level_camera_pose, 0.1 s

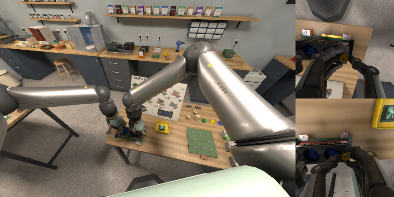R -59 613 284, 3 100 -1, 99 -4 -16, 19, tips 0 -17 144, 23 10 145, 0 19 147, -23 10 144. L -193 614 311, 3 100 -1, -99 4 16, 18, tips 0 17 144, 23 -12 144, 0 -19 147, -23 -11 144. Base. Head -10 46. Camera 699, 0 72 69, 100 0 0
R485653321503600499599496484019t500500500i500500500m500500500r500500500 L452653328503600499401504516018t500500500i500500500m500500500r500500500 B500500500 E500500

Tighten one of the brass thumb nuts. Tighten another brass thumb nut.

R485653321503600498580496440004t500505498i500502501m500493498r500502501 L452653328503600497420504560004t500488496m500512497
